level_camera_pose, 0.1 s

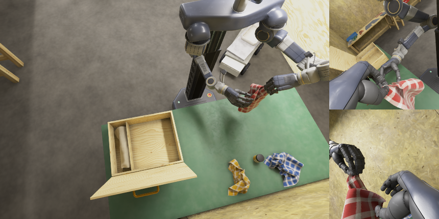R 485 912 456, 98 7 -17, -12 -47 -87, 36, tips 15 21 124, 21 73 125, 4 72 125, -13 73 122, -28 75 109. L 545 807 464, -5 99 9, 100 6 -1, 0, tips 16 -46 121, 17 -59 126, 4 -58 125, -13 -52 122, -27 -54 109. Base. Camera 2060, 0 92 39, 100 0 0
R621728364598507483488453413036t500500500i500500500m500500500r500500500l500500500 L636702366495599509600506499000t500500500i500500500m500500500r500500500l500500500 B500500500

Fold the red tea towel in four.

R622728364598507482488453413037t500499500 Lt503475486i503520492m501509495r500499500
